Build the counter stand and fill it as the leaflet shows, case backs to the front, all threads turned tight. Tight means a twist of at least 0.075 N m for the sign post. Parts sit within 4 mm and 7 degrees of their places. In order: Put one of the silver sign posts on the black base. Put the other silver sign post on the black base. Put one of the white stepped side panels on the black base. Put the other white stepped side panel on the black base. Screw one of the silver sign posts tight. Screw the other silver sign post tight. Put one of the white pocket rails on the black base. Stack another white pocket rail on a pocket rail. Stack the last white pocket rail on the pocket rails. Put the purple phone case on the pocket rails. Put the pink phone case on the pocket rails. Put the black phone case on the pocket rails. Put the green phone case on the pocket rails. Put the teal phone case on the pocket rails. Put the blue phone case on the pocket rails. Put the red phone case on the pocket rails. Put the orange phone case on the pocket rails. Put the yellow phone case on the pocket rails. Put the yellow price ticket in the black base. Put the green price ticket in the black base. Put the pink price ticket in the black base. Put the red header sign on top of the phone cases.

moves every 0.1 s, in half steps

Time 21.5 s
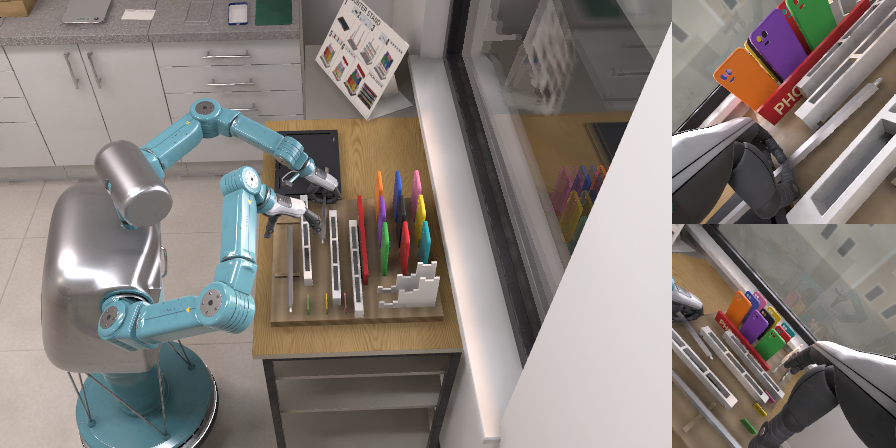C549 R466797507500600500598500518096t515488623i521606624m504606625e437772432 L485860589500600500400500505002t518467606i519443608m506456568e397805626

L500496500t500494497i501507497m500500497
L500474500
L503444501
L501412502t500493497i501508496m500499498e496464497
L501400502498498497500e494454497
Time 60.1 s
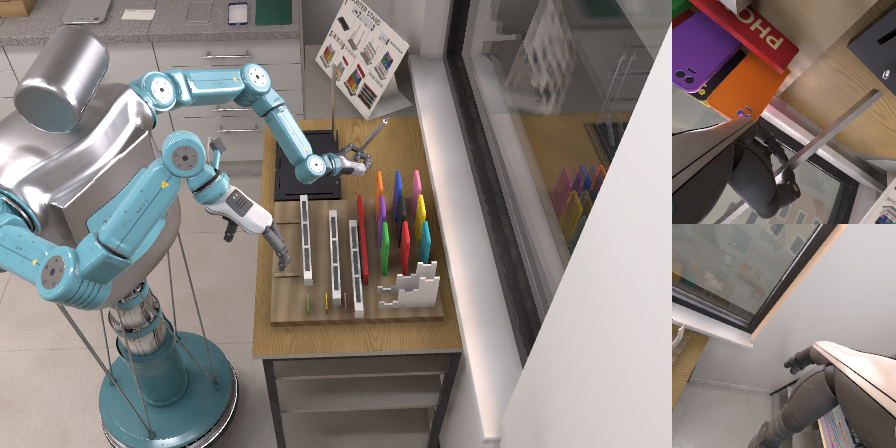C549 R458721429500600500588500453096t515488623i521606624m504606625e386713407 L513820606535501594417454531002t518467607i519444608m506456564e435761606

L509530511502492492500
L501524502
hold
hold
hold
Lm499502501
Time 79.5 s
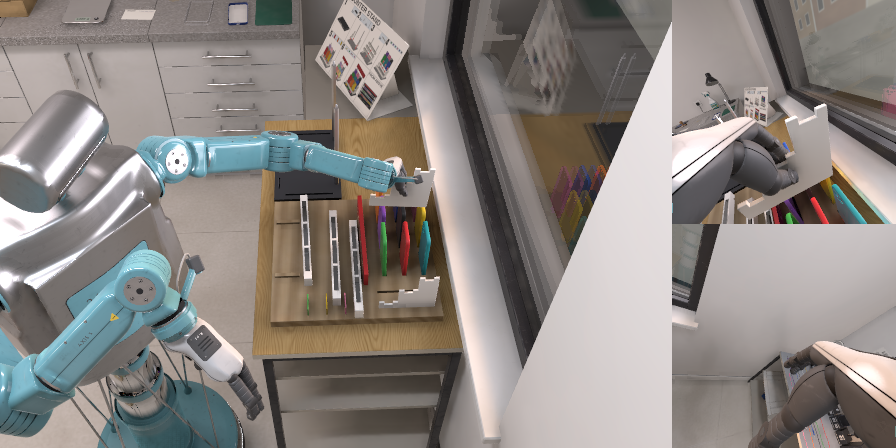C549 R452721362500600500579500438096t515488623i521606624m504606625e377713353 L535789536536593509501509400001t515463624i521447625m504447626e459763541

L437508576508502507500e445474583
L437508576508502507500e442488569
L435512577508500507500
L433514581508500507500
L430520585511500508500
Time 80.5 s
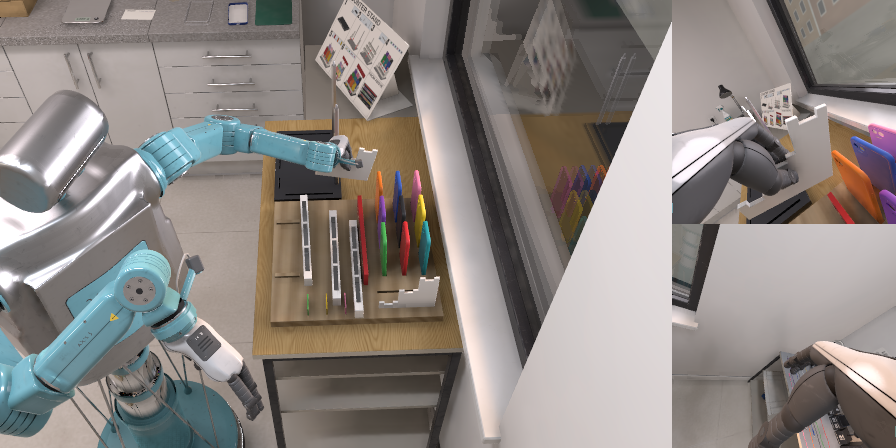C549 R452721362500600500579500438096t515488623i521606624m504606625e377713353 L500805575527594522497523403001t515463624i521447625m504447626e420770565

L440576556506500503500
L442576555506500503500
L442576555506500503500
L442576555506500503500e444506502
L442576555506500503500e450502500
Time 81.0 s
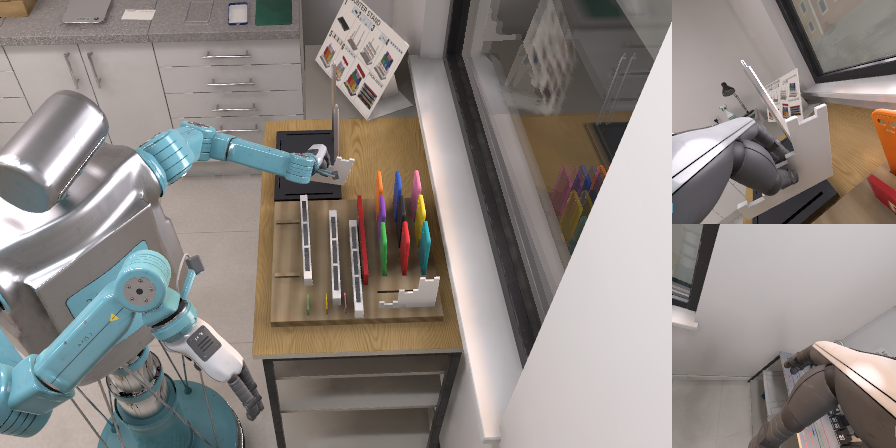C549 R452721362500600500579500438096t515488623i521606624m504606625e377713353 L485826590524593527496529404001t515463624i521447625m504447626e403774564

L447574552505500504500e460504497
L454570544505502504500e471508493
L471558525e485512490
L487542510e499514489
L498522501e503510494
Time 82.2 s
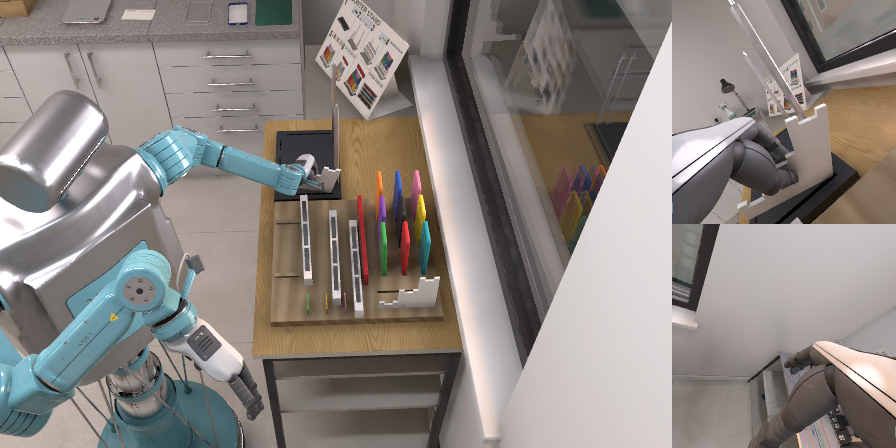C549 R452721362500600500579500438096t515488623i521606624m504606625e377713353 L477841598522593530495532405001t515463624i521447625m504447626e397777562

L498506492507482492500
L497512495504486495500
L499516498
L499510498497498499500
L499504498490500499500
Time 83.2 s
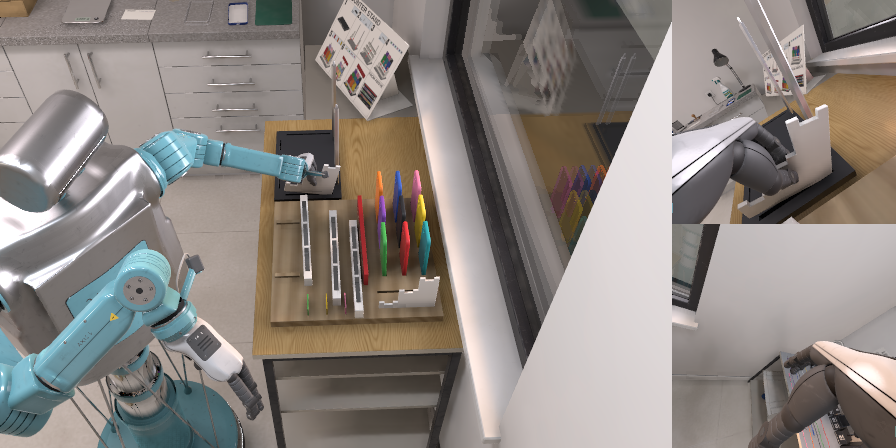C549 R452721362500600500579500438096t515488623i521606624m504606625e377713353 L477844600523597512504512401001t515463624i521447625m504447626e397778562

L504502516484500500500
L501500511488500500500
hold
hold
hold
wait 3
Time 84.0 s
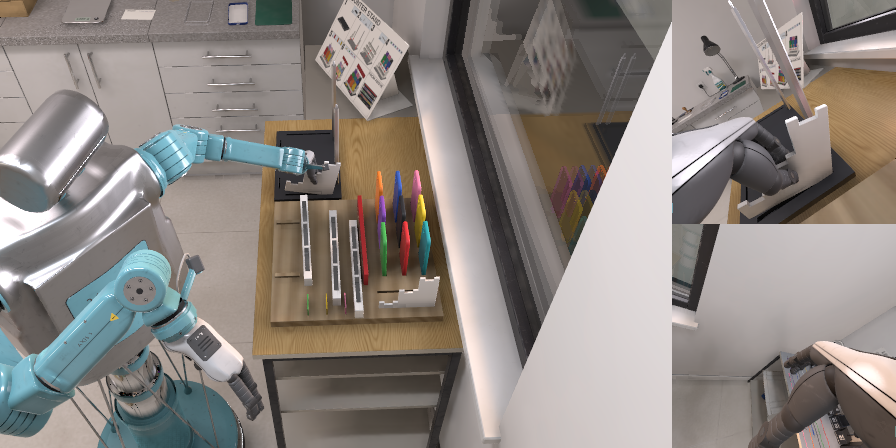C549 R452721362500600500579500438096t515488623i521606624m504606625e377713353 L477845601523597506504505400001t515463624i521447625m504447626e398776563

L503502501500500496500
L504506503499500489500
L497510502498500485500
L488514502498500480500
L484516500499500478500
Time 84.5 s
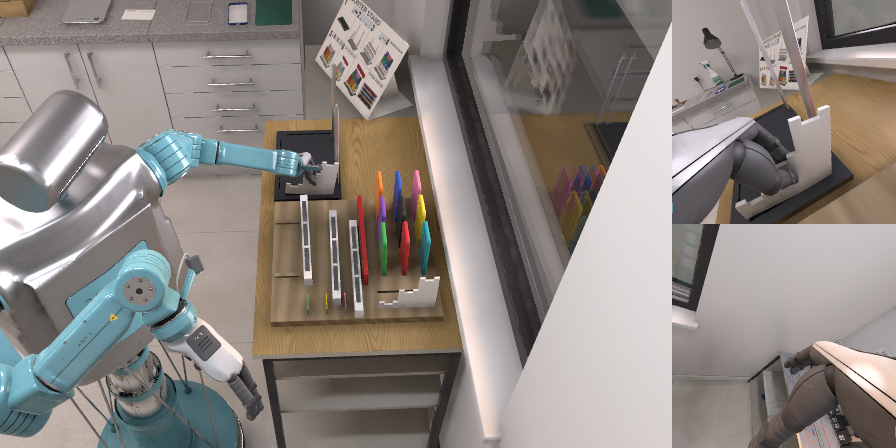C549 R452721362500600500579500438096t515488623i521606624m504606625e377713353 L476847602535594505505503400001t515463624i521447625m504447626e394778561

L484516500499500478500
L490510499500500484500
L493506499
hold
L498500501500500500500
hold
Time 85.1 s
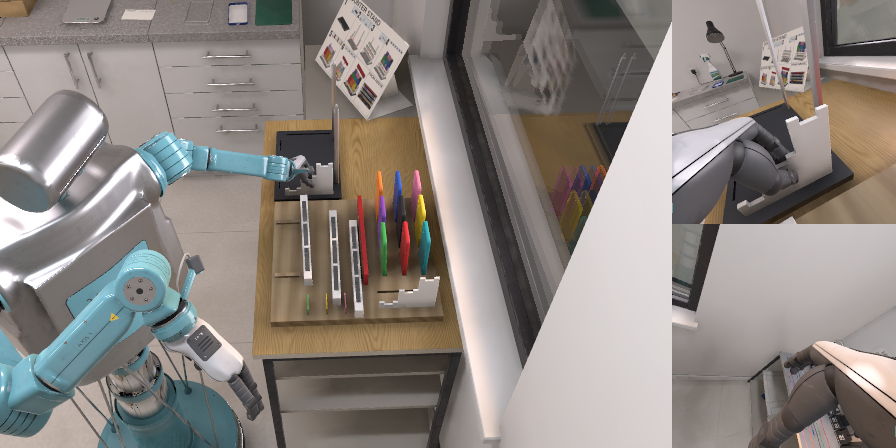C549 R452721362500600500579500438096t515488623i521606624m504606625e377713353 L474849602543590505505503400001t515463624i521447625m504447626e388781558

hold
L500500500
Lt502486495i499509497m500506497
Lt501495499i500503499m500502499
Lt500501500i500499500m500499500
Lt500501500m500499500
Lt500501500i500498500m500498500
Lt500502500i500498500m500498500
Lt500505500i500493500m500493500
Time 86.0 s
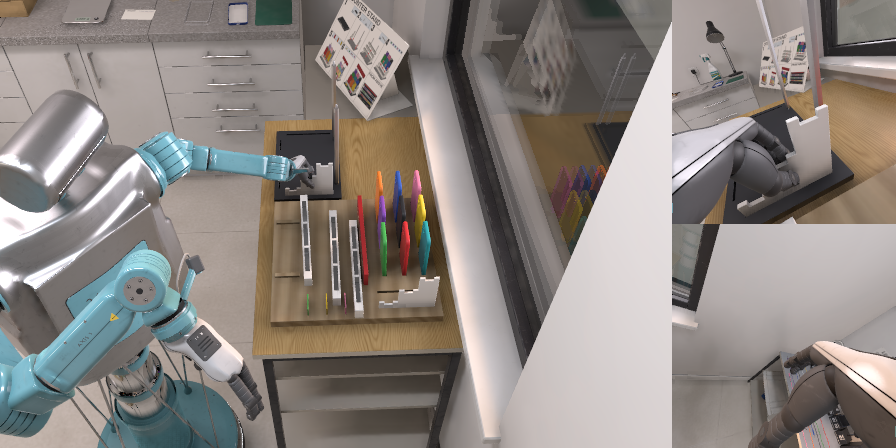C549 R452721362500600500579500438096t515488623i521606624m504606625e377713353 L474849602543590505505503400005t515465625i522445626m504445626e388781558

Lt500507500i500492500m500492500
Lt500504500
Lt500501500
hold
Li499500500
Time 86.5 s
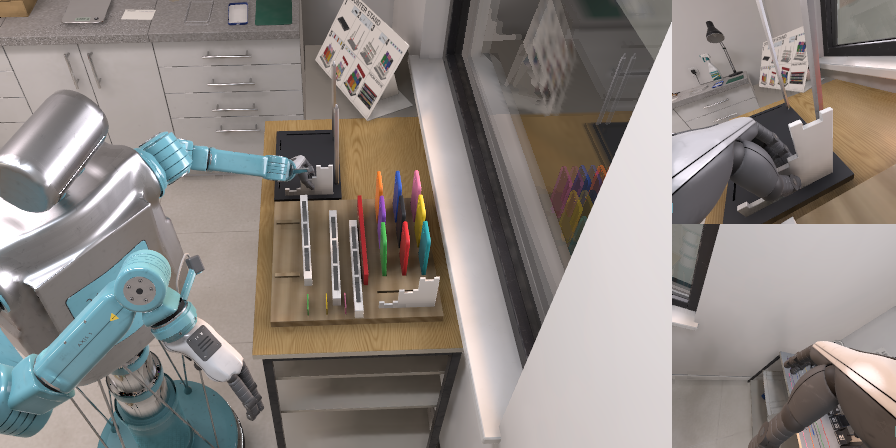C549 R452721362500600500579500438096t515488623i521606624m504606625e377713353 L474849602543590505505503400019t515470625i522437626m504437626e388781558

hold
hold
L490478499t500504500i500495500m500496500
L478454498t500507500i500493500m500493500
L470436496t500506500
L468428495e450480500
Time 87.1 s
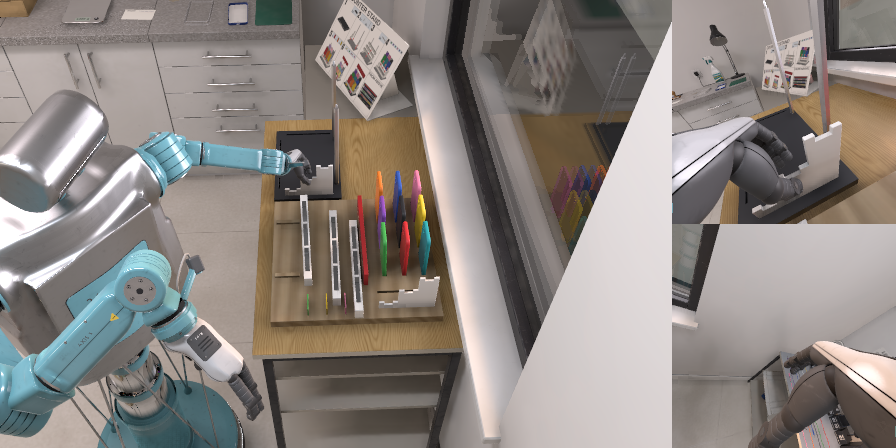C549 R452721362500600500579500438096t515488623i521606624m504606625e377713353 L472842601543590505505503400028t515475625i521432626m504432626e383777560

L466414496e447496484
L468406492e452510472
L487424468499500498500e474530462
L510454440500500496500e497542463
L534486417500500496500
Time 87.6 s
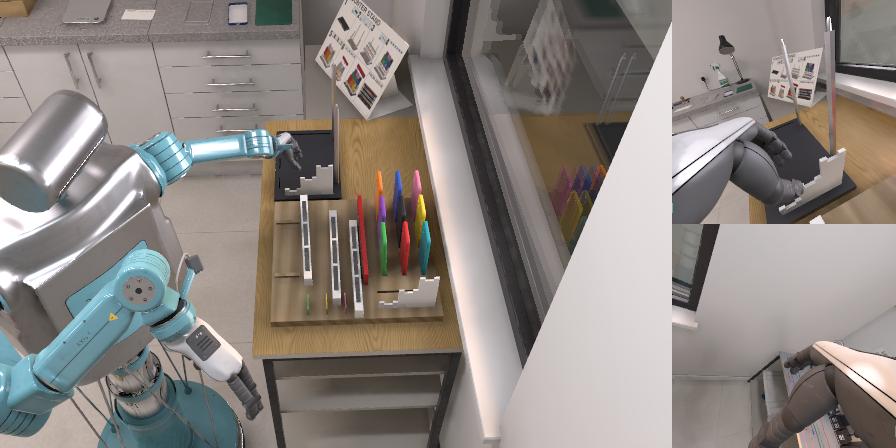C549 R452721362500600500579500438096t515488623i521606624m504606625e377713353 L466821595544589505505503400032t515477625i521430626m504430626e374781552

L546508406499502494500
L553518402499502494500
L553520402499500494500e542542468
L553518402501500493500e546538468
L550518401501502493500e546538463
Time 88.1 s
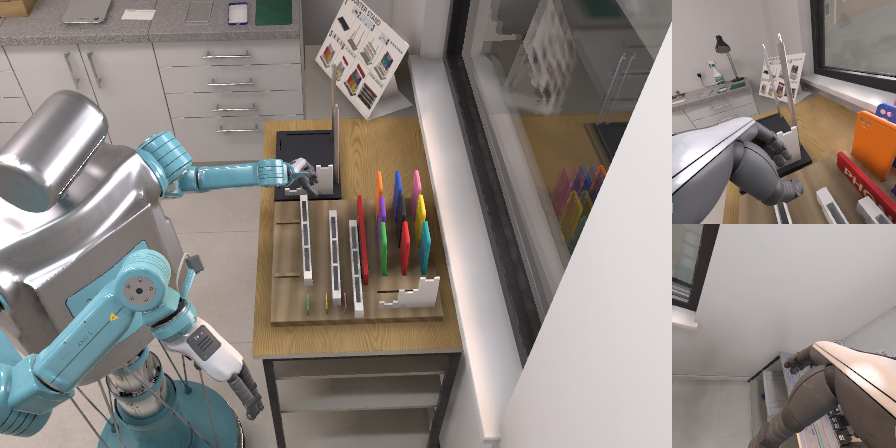C549 R452721362500600500579500438096t515488623i521606624m504606625e377713353 L479824570549587505505503400032t515477625i521430626m504430626e384793544

L550518401499502494500e548540459
L551518403499500494500e553536455
L551518403499500494500e553532452
L553518402498502492500e552530450
L551520403499502494500e552528446
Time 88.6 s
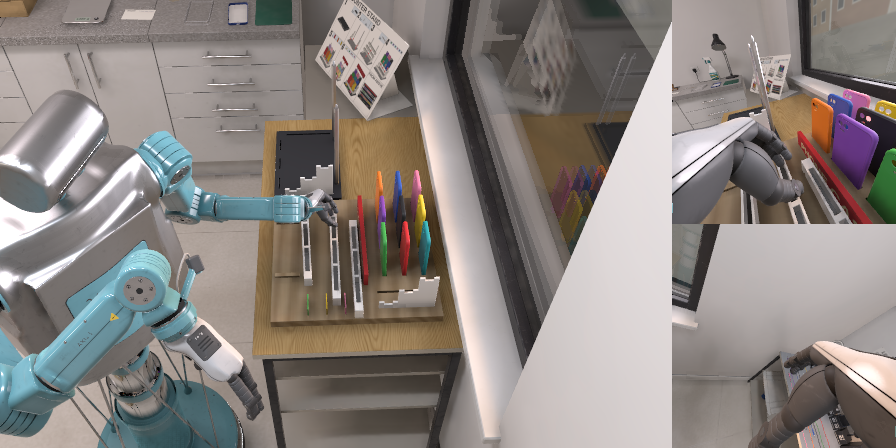C549 R452721362500600500579500438096t515488623i521606624m504606625e377713353 L493829544555584504504502400032t515477625i521430626m504430626e397802532

L551520403499500494500e555522442
L554518404499500494500e556516439
L557518404499502494500e561510450
L561516409499502494500e567506451
L567516415499500494500e567500444
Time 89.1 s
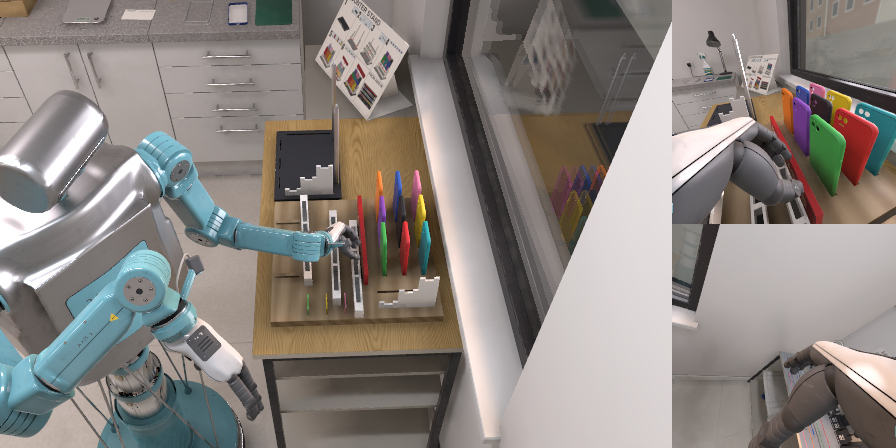C549 R452721362500600500579500438096t515488623i521606624m504606625e377713353 L508834519559580503504501400032t515477625i521430626m504430626e413806518

L573514418499500494500e570494436
L577514421497502495500e571488435
L578514422497502495500e571482435
L574514427500502496500e570476436
L559510442500500496500
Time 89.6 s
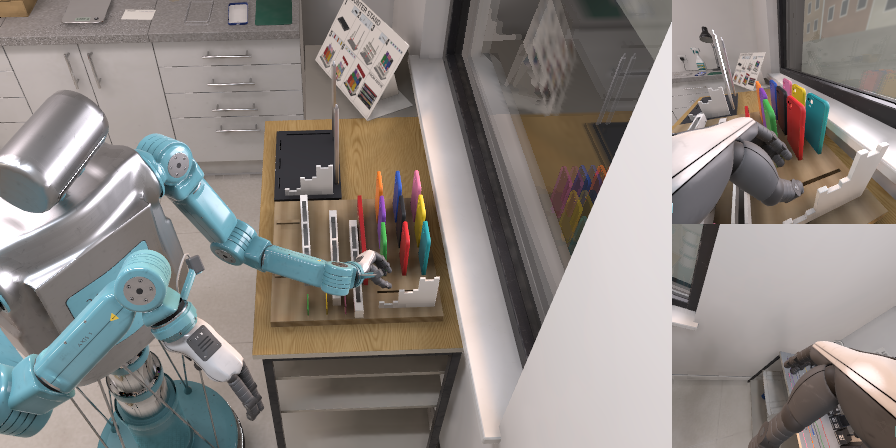C549 R452721362500600500579500438096t515488623i521606624m504606625e377713353 L528837499563578503504501400032t515477625i521430626m504430626e432802501

L543508458
L521504477
hold
hold
hold
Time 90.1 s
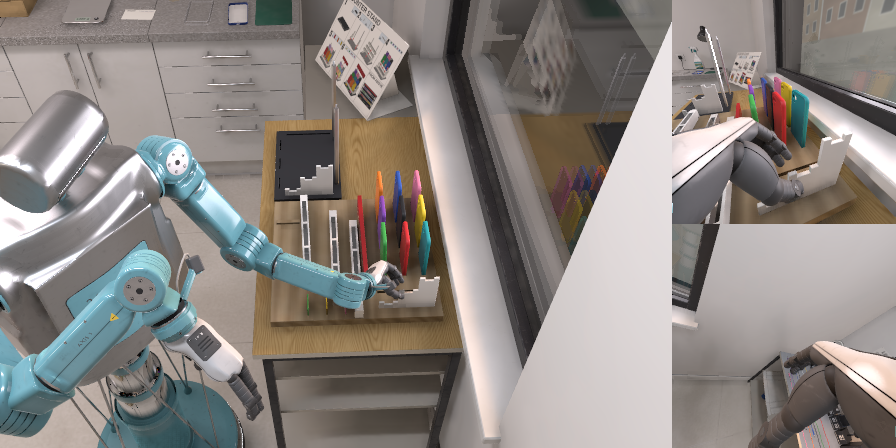C549 R452721362500600500579500438096t515488623i521606624m504606625e377713353 L534838493564577502504500400032t515477625i521430626m504430626e438799495

hold
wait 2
L510510501500502500500t500493500i500506500m500506500
L518520504
L522524502t500493500i500507500m500506500
L521524500t500495500i500507500m500506500
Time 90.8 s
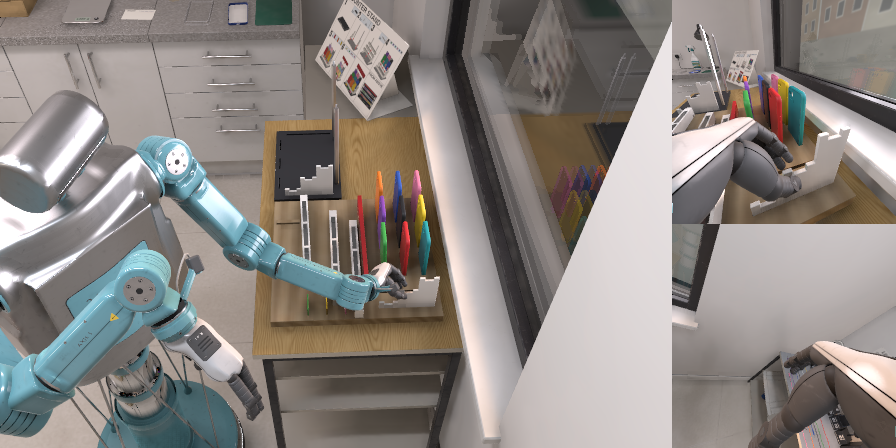C549 R452721362500600500579500438096t515488623i521606624m504606625e377713353 L537842493564577502503500400020t515470625i521436626m504435626e440797495

L519522501t500495500i500507500m500506500
L519522501t500495499i500507499m500507499
L519522501t500495499i500507499m500507499
L518520499t500495500i500506500m500506500
L511514499i500505500m500505500
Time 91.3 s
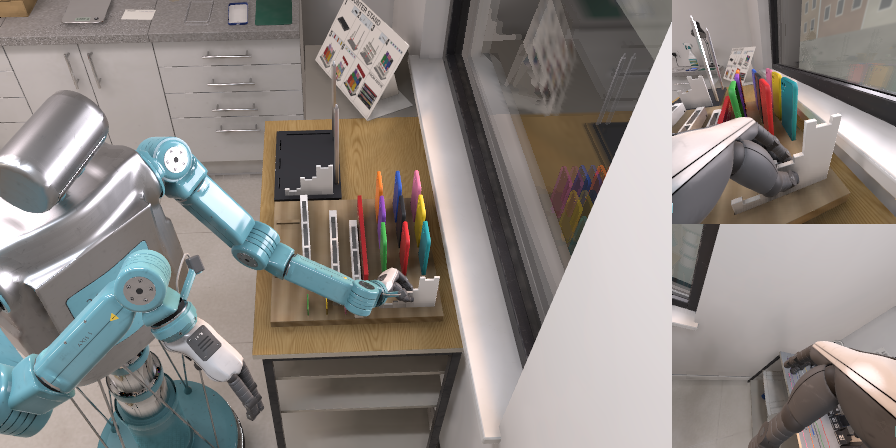C549 R452721362500600500579500438096t515488623i521606624m504606625e377713353 L542847494564577502503500400004t515464624i521445626m504445625e446793492

L504506500t500500499i500501500m500501500
Lt501493497i500505497m500502498
Lt502485494i499509495m500504497
Lt502480493i499512495m501505497
hold
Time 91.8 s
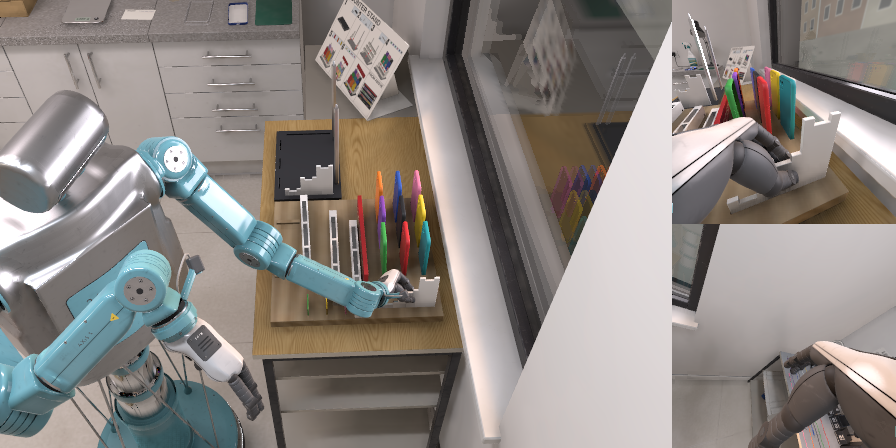C549 R452721362500600500579500438096t515488623i521606624m504606625e377713353 L543848494564577502503500400001t515463624i521447625m504446625e447792491

Lt502482493
Lm500506497
Li499512494
L500486500
L500464500
L500438500
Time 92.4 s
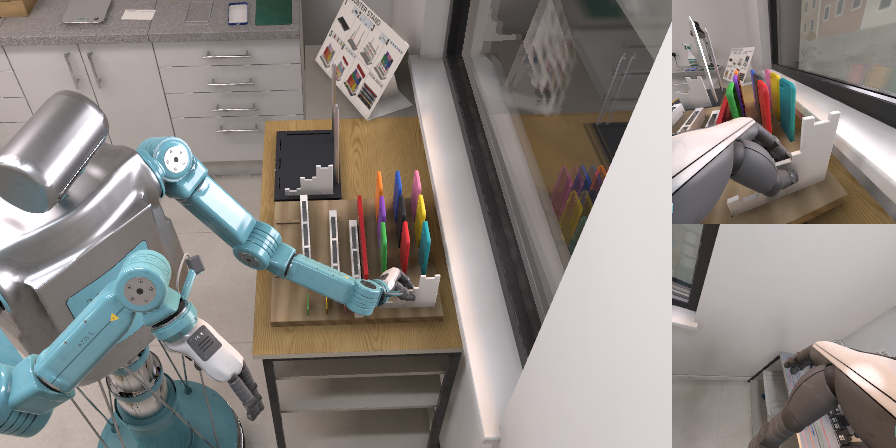C549 R452721362500600500579500438096t515488623i521606624m504606625e377713353 L543845494564577502503500400001t515462624i521447625m504446625e446793492

L500418500
L500404500
L500398500
L501408502e509494509
L501430502e511492508
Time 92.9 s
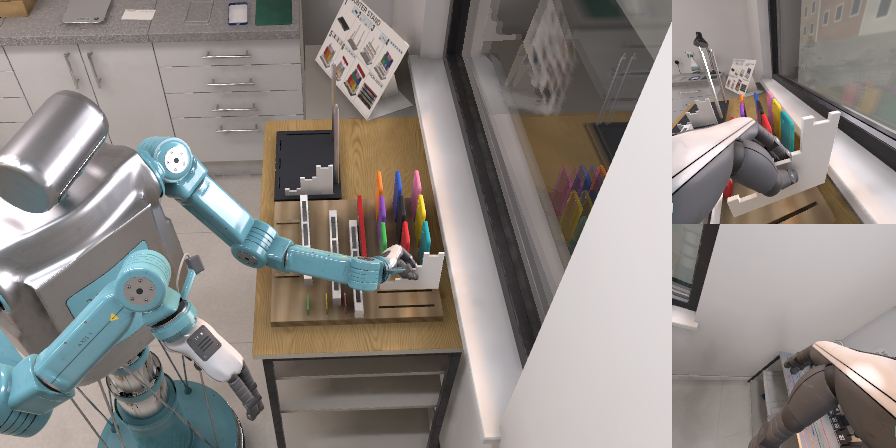C549 R452721362500600500579500438096t515488623i521606624m504606625e377713353 L543821494564577502503500400001t515462624i521447625m504446625e445794494

L500456500
L500480500
hold
L502500499
hold
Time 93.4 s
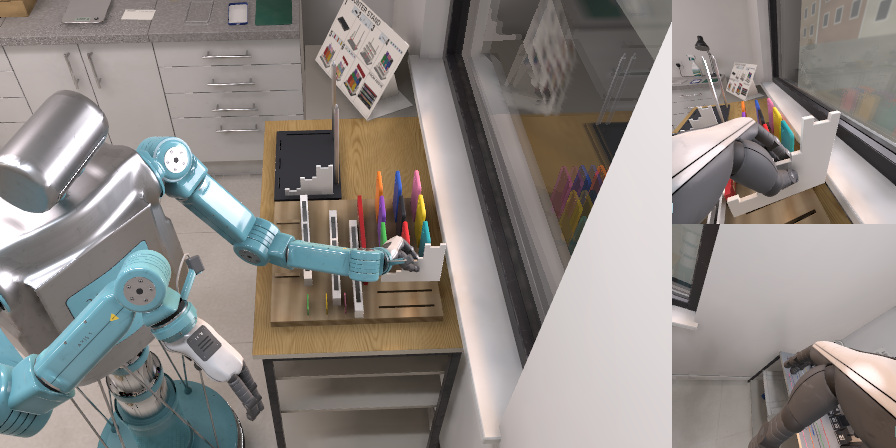C549 R452721362500600500579500438096t515488623i521606624m504606625e377713353 L543815494564577502503500400001t515462624i521447625m504446625e447793495

hold
R500490500e506500503 L500490500e494494490
R498474501e512494509 L500474500e489478476
R498458501e514482513 L500456500e488462470
R498448501e513472516 L498448501e488454470
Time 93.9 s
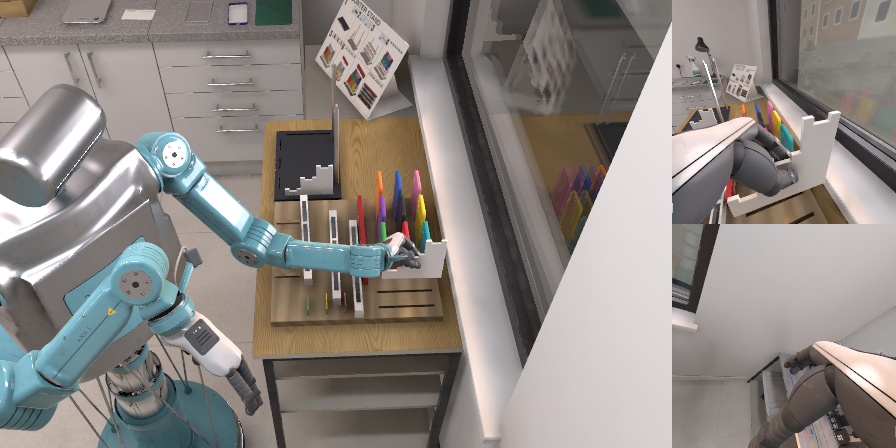C549 R452716362500600500579500438096t515488623i521606624m504606625e379711354 L543810493564577502503500400001t515462624i521447625m504446625e445789490

R498448501e511468517 L498448501e490452474
R501452502e510468513 L500452500e493452479
R502458499e506468510 L500456500e493454483
R502460499e506470510 L500460500e494454485
R500460500e508472510 L500460500e494454485
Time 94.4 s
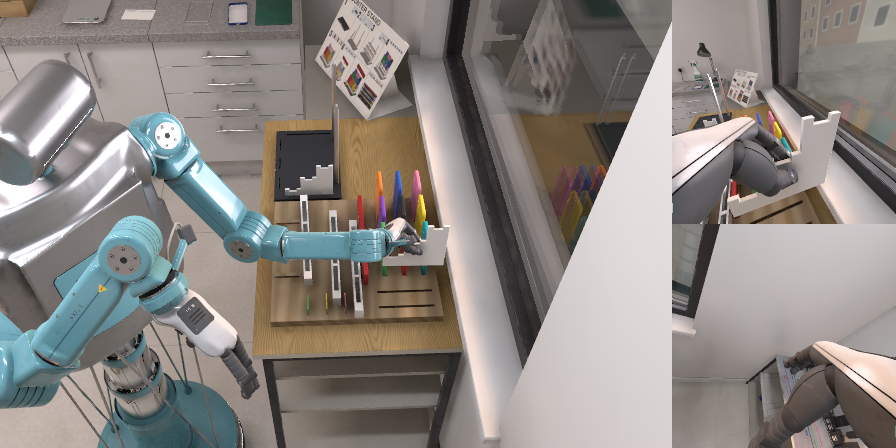C549 R452703363500600500579500438096t515488623i521606624m504606625e381702358 L543798494564577502503500400001t515462624i521447625m504446625e443777485

R500464500e508476510 L500462500e494454485
R500474500e508484510 L499472498e492456486
Re508498507 Le493474488
hold
L500502500
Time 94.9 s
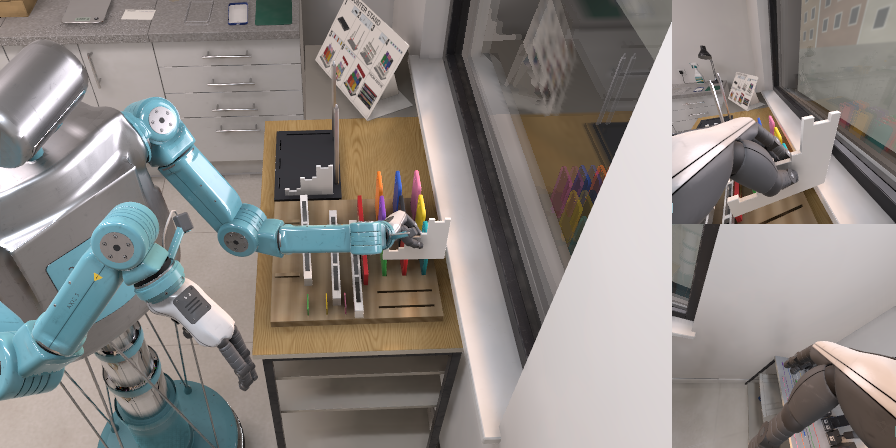C549 R452698362500600500579500438096t515488623i521606624m504606625e383700360 L543793494564577502503500400001t515462624i521447625m504446625e442768482

hold
R500498500
hold
B498502500
B494507502
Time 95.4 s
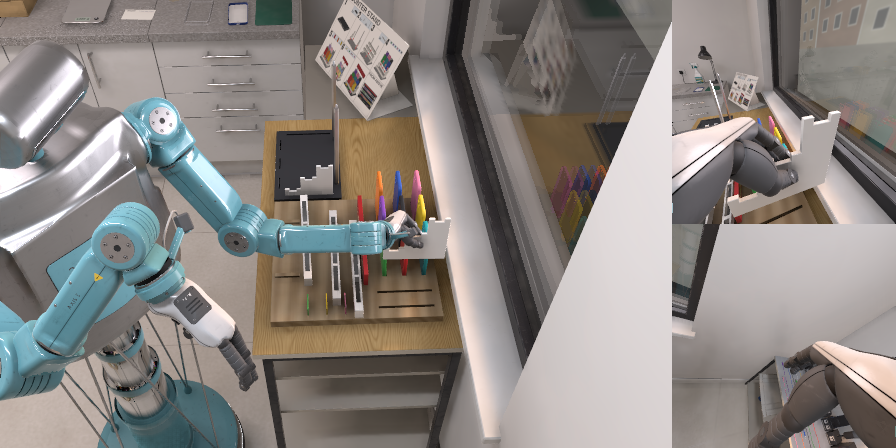C549 R452698363500600500579500438096t515488623i521606624m504606625e383699360 L543792494564577502503500400001t515462624i521447625m504446625e442769482

B489513504
B484519505
B479525507
B474530508
B469535510
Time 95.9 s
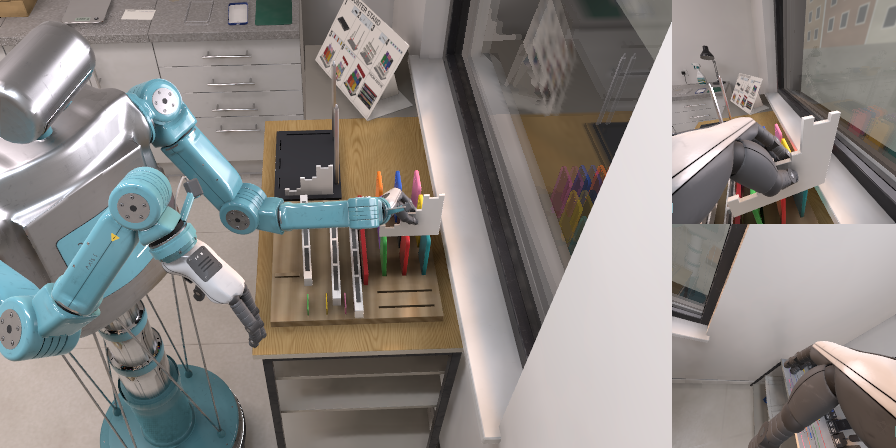C549 R454698382500600500580500440096t515488623i521606624m504606625e384699376 L541793516564577504505500400001t515462624i521447625m504446625e441769499

B465540511
B462544512
B459547513
B457549514
B455551514
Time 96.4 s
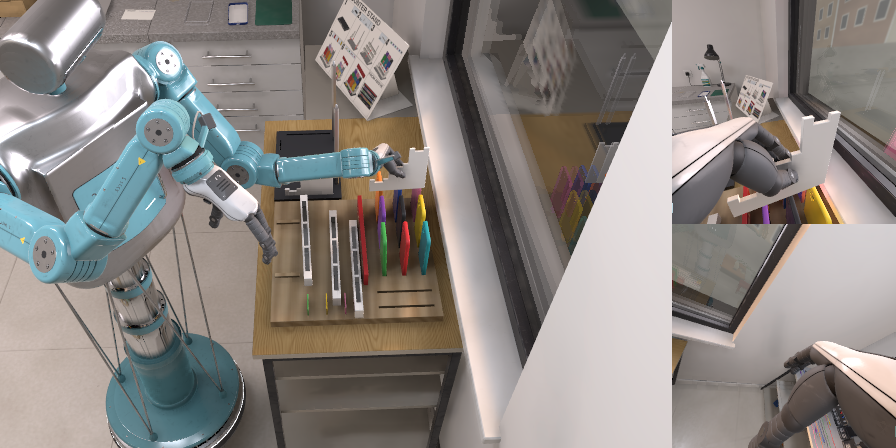C549 R455698421500600500583500444096t515488623i521606624m504606625e386699409 L536793558564577507510500401001t515462624i521447625m504446625e437769535

B454552514
B454553514
B455553514
B456551514
B457549514
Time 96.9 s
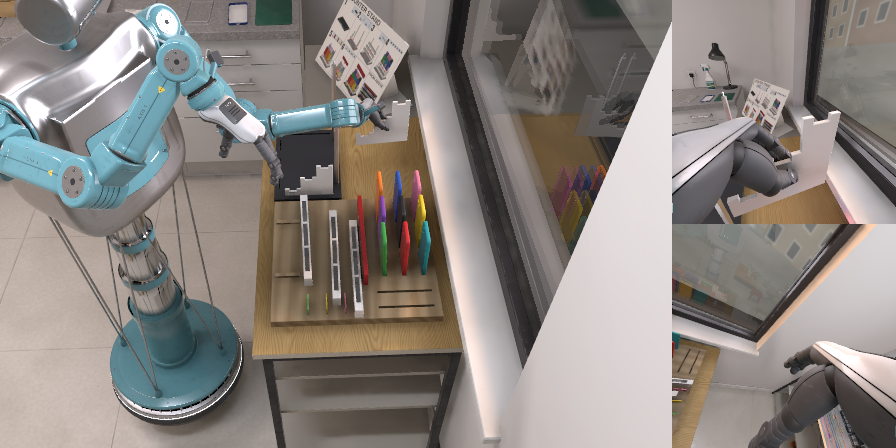C549 R455698464500600500586500449096t515488623i521606624m504606625e386699449 L528793606563577510516500401001t515462624i521447625m504446625e430769577

B459546513
B462543512
B466540511
B470535510
B474530508
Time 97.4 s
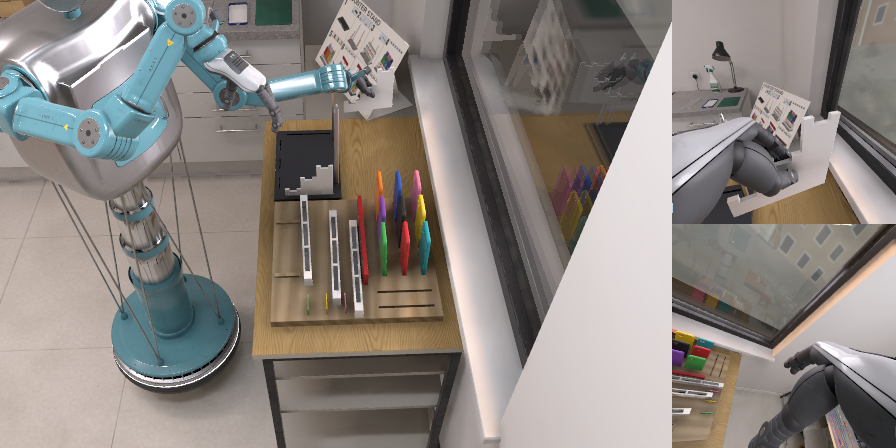C549 R453698498500600500588500453096t515488623i521606624m504606625e385699481 L519793642563577513520500402001t515462624i521447625m504446625e423769611

B479524507
B484519505
B489513503
B495506502
hold
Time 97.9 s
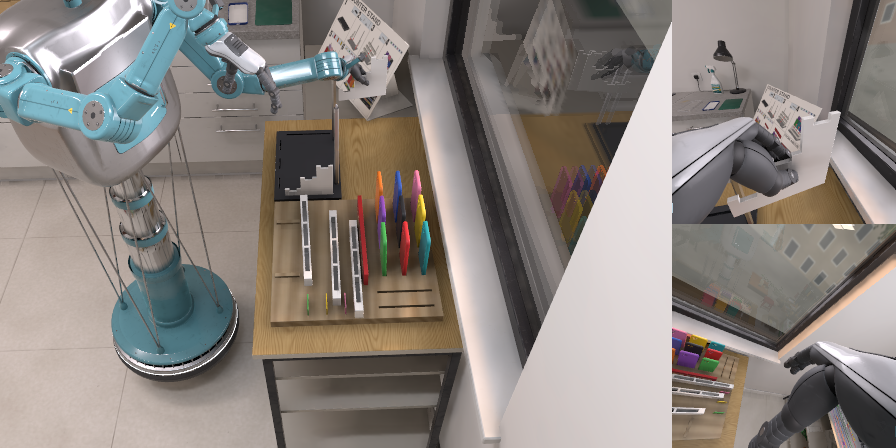C549 R451698509500600500589500454096t515488623i521606624m504606625e384699493 L516793655563577513521500402001t515462624i521447625m504446625e419769624

hold
hold
hold
hold
hold
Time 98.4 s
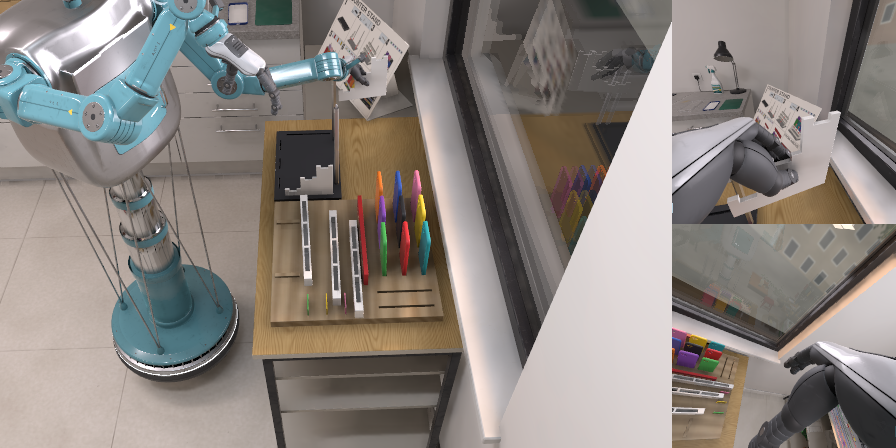C549 R451698509500600500589500454096t515488623i521606624m504606625e384699493 L516793654562577514521500402001t515462624i521447625m504446625e419769624

hold
L492470502507498496500e497506515
L484438509514494492500e497508531
L476412511522492490500e500506546
L475400512525492488500e505502545
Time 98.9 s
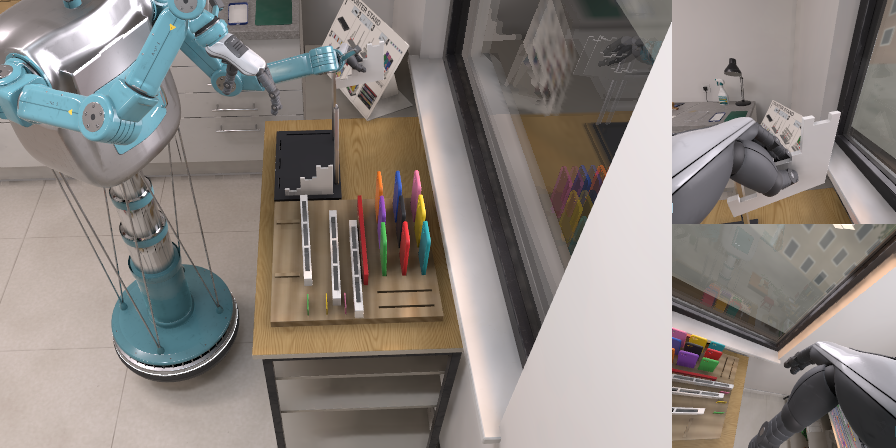C549 R451698508500600500589500454096t515488623i521606624m504606625e384699493 L513779656566571525525510404001t515462624i521447625m504446625e419770629

L473392513524492489500e506500531
L466396517520494491500e500502512
L444420531517496493500e478516514
L421452546511498496500e454532532
L407482559508500498500e435540548
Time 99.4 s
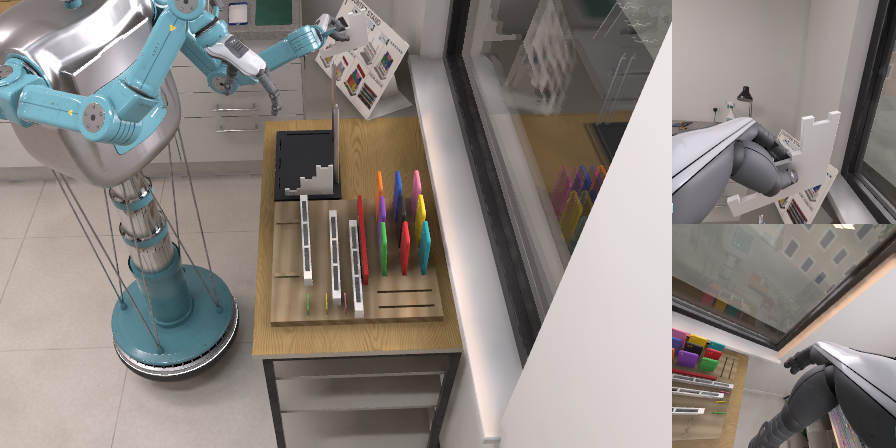C549 R452698508500600500589500454096t515488623i521606624m504606625e384699493 L498758664569562537530522407001t515462624i521447625m504446625e415773636

L406506561e421542551
L417540553498502501500e411538545
L432570542495504503500e407532547
L457596529492506507500e416522538
L474608519489506509500e430514527
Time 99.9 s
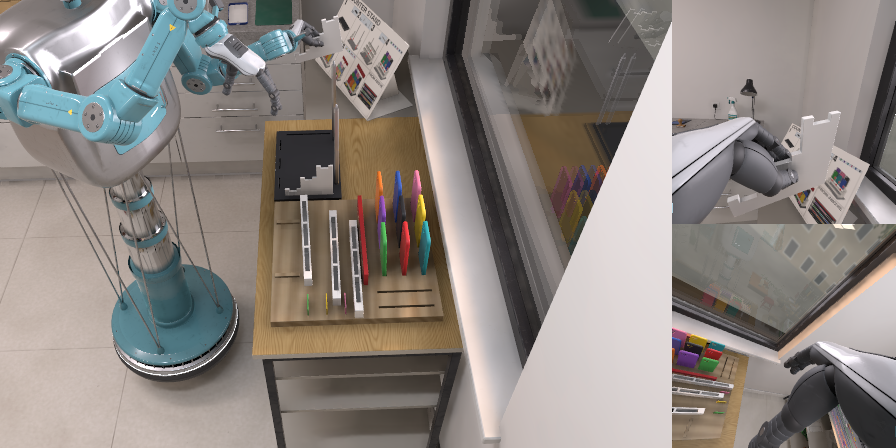C549 R451698508500600500589500454096t515488623i521606624m504606625e384699493 L481774675569565532525520405001t515462624i521447625m504446625e393782648

L486614512484508509500e446506535
L490614510483508510500e453502535
L488614511479510512500e459500525
L488612511476512514500e463500516
L488612511474514515500e468500516
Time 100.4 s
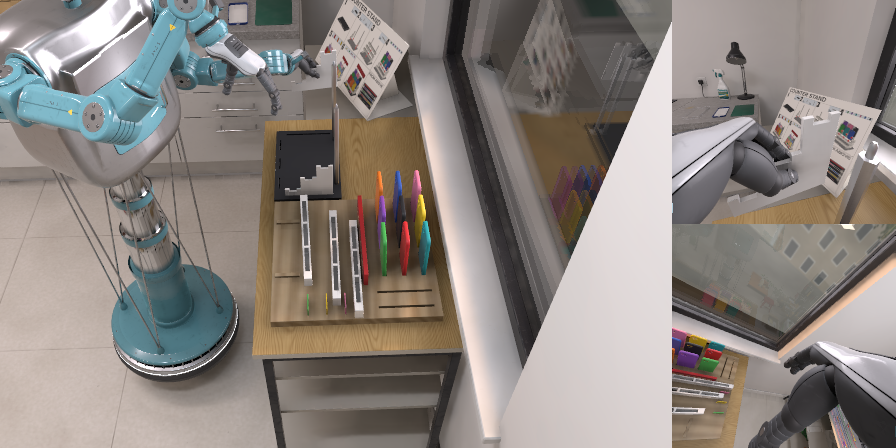C549 R451698508500600500589500454096t515488623i521606624m504606625e384699493 L478804677564576513515504401001t515462624i521447625m504446625e380783655

L490610510470516517500e476498518
L489608513470516519500e485494522
L492602514470516519500e496492525
L491596512470516517500e503492526
L492588511472514516500e508492523
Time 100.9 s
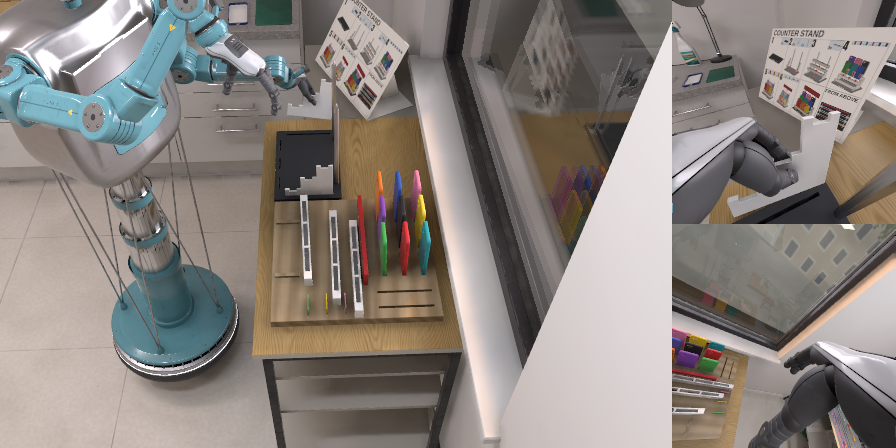C549 R451698508500600500589500454096t515488623i521606624m504606625e384699493 L475832679551584482502478402001t515462624i521447625m504446625e377781660

L495572507483508510500e511494512
L499552503493504504500
L499528498
L499508498500500500500
hold
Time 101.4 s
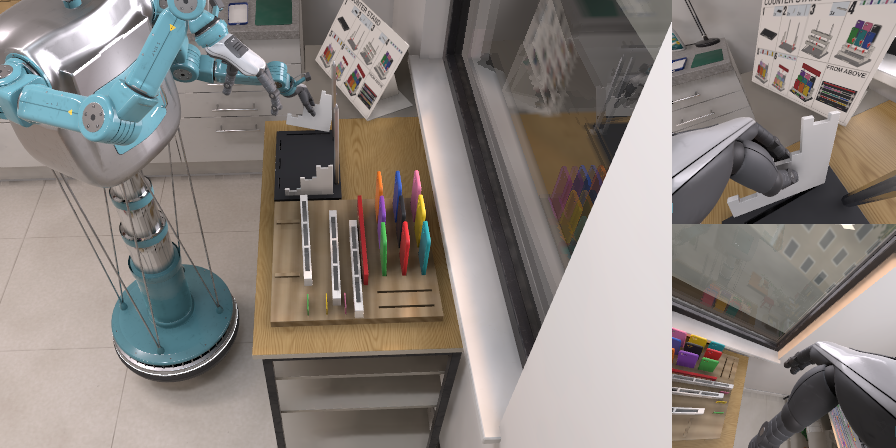C549 R451698508500600500589500454096t515488623i521606624m504606625e384699493 L474842679548584476500473404001t515462624i521447625m504446625e379781662

hold
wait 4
L496502497501496502500
L493506495502492503500
L495512496
L497514499t503482493i499512495m500505498
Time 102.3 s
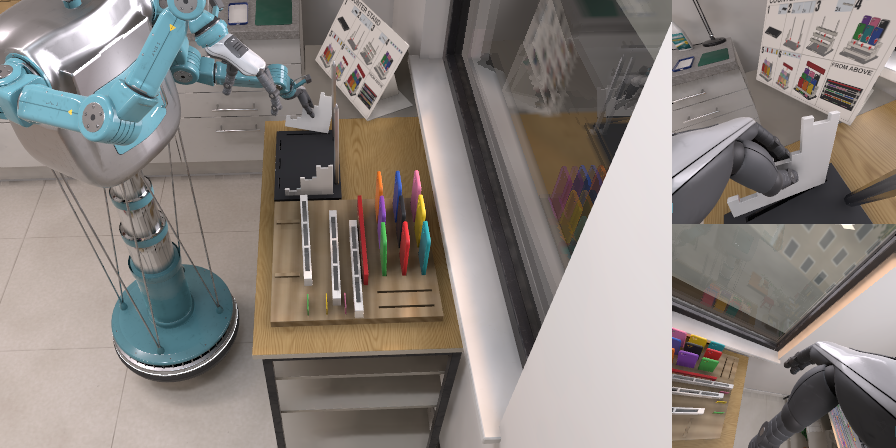C549 R451698508500600500589500454096t515488623i521606624m504606625e384699493 L473843679547585479504474404001t515462624i521447625m504446625e380781660

L499510503504500500500
L500504504509500500500
L502502495519500501500
L502502483528500501500
L503502477528500501500
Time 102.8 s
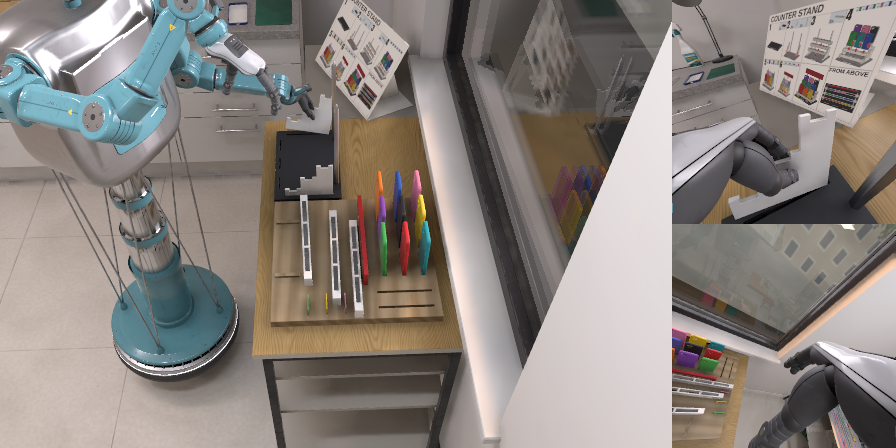C549 R451698508500600500589500454096t515488623i521606624m504606625e384699493 L473845678547588492504489401001t516462624i522446625m504446625e381782656

L504502479523500501500
L504502482519500501500e511502487
L503502485518500499500e510500494
L504500491512500500500e508500498
L502500495504500500500
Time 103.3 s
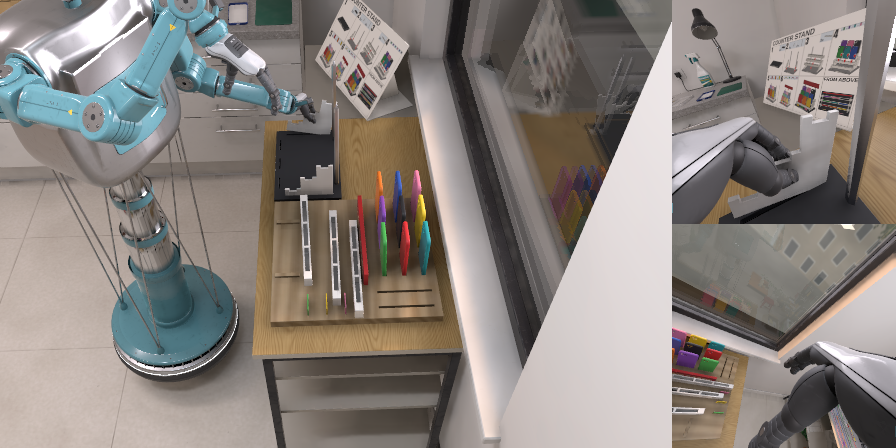C549 R451698508500600500589500454096t515488623i521606624m504606625e384699493 L475845674547588505505503400001t516462624i522446625m504446625e383783652

hold
hold
hold
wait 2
L502504499503500496500
L503506498504500491500
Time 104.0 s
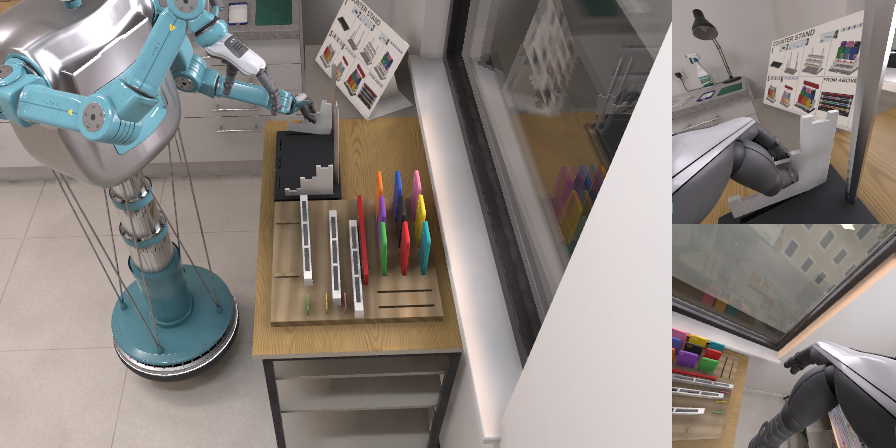C549 R451698508500600500589500454096t515488623i521606624m504606625e384699493 L475845674548588505505504400001t516462624i522446625m504446625e383783652

L495510496503500485500e490500508
L487514498503500480500e483498519
L484518500503500477500e478498514
L486516499502500478500
L490512499501500486500
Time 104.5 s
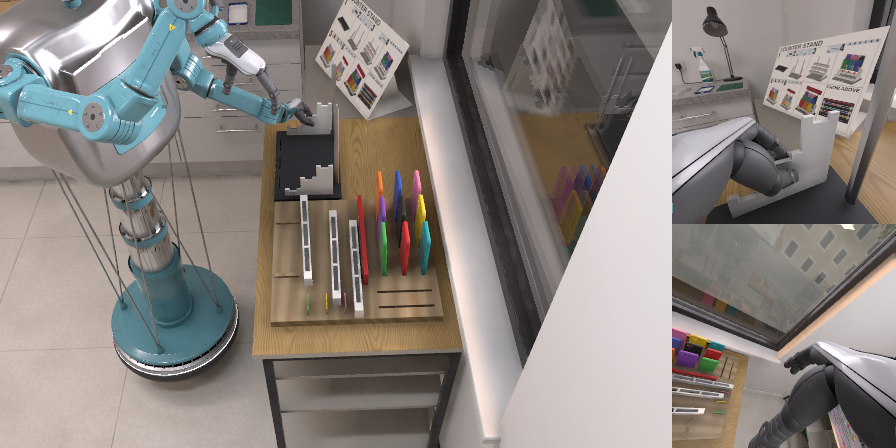C549 R451698508500600500589500454096t515488623i521606624m504606625e384699493 L472848674562578508506506400001t516462624i522446625m504446625e379783654

L493506499
L497502502499500498500
hold
L500500500
Lt502483493i498513495m501506497
hold
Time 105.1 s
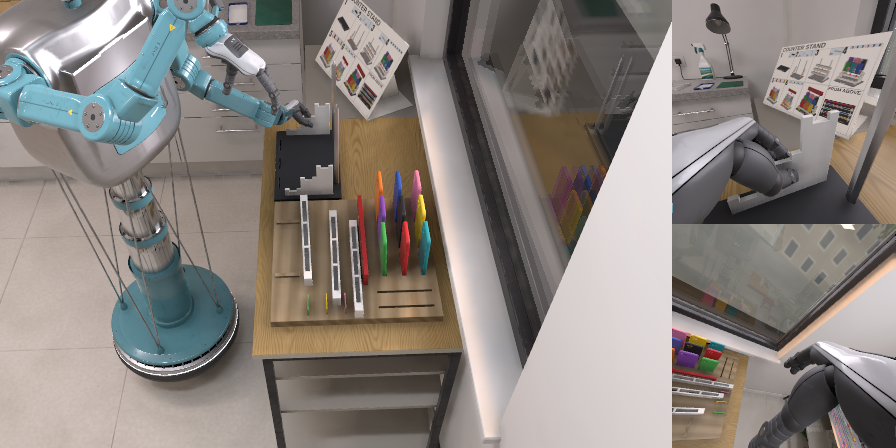C549 R451698508500600500589500454096t515488623i521606624m504606625e384699493 L472849674564577508506506400001t516462624i522447625m504446625e378783654

hold
Lt501487495i498510496m500505498
Lt500495499i500503499m500502500
Lt500501500i501499500m500499500
Lt500501500i501498500m500498500
Lt500501500i500498500
Lt500502500i500498500m500497500
Lt500506500i500493500m500493500
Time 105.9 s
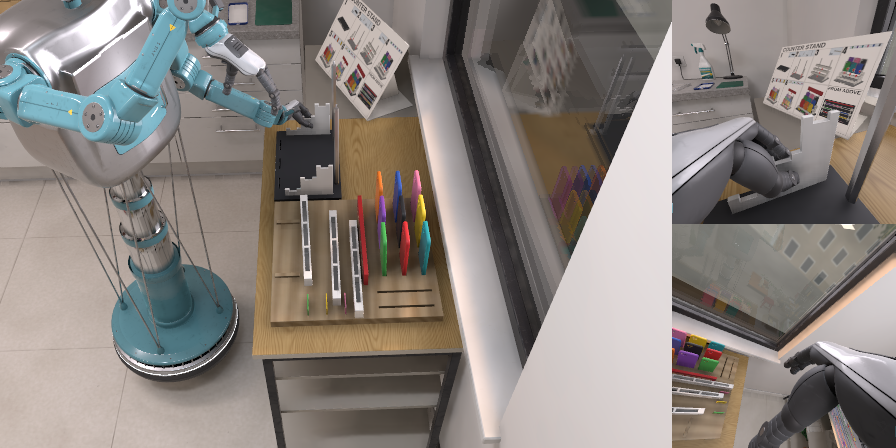C549 R451698508500600500589500454096t515488623i521606624m504606625e384699493 L472849674564577508506506400007t516465624i522443626m505443625e378783654

Lt500506500m500493500
Lt500503500i499494500
hold
hold
hold
L486480499
